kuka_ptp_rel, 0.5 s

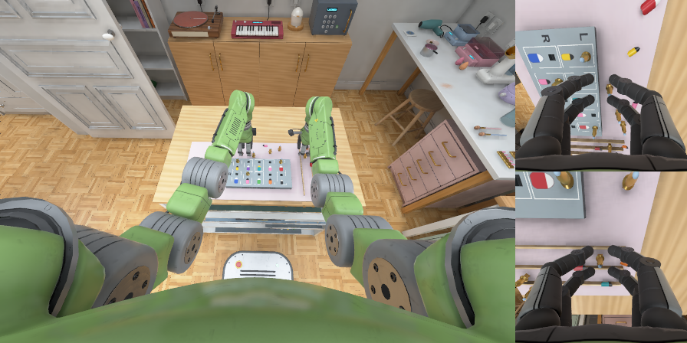R joints 1 28 19 54 136 125 133, 616 -206 72, 0 0 -100, 100 4 0, 20, tips 18 -18 147, 18 18 147, -18 18 146, -18 -18 146. L joints -14 25 41 28 141 120 -31, 599 65 89, -7 -1 -100, 100 -7 -7, 21, tips 18 18 146, 18 -18 147, -18 -18 146, -18 18 147. Torso joints 777. Base. Camera 101 1 785, 48 1 -88, 2 -100 0

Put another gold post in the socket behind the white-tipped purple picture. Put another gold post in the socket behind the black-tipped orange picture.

R: PTP_REL {A1 0.21, A2 1.27, A3 -2.11, A4 2.19, A5 -1.55, A6 2.58, A7 -1.18}
R: GRIP(19.8)
L: PTP_REL {A1 -1.95, A2 5.72, A3 0.80, A4 -10.30, A5 3.54, A6 -8.79, A7 -40.86}
L: GRIP(20.9)
SET_torso({t1 -7.1})
